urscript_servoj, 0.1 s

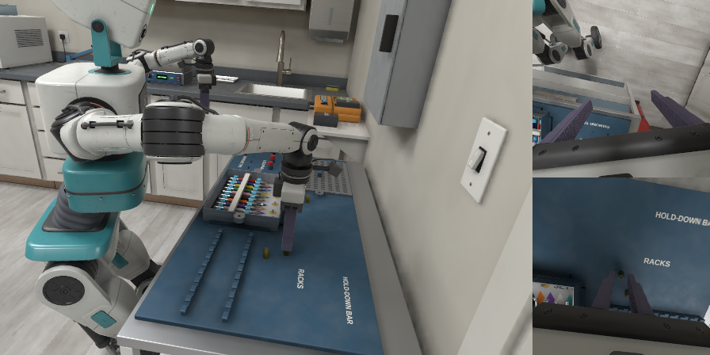R joints 117 53 -124 95 -75 77 57, 483 -320 52, 0 0 -100, -35 -94 0, 28. L joints 148 84 -126 119 105 -107 35, 329 400 160, 0 0 -100, 0 100 0, 128. Torso joints 310. Base. Camera 246 -973 533, 23 88 -42, 97 -22 7
servoj([2.0337, 0.9221, -2.1618, 1.6657, -1.3107, 1.3386, 0.9906]) # right
rq_move(199) # right
servoj([2.5837, 1.4745, -2.1966, 2.0727, 1.8394, -1.8634, 0.6099]) # left
rq_move(0) # left
set_torso([0.310])
set_base([0.000, 0.000, 0.0000])

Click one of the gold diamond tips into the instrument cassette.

servoj([1.9997, 0.9216, -2.1686, 1.6683, -1.3326, 1.3035, 0.9967]) # right
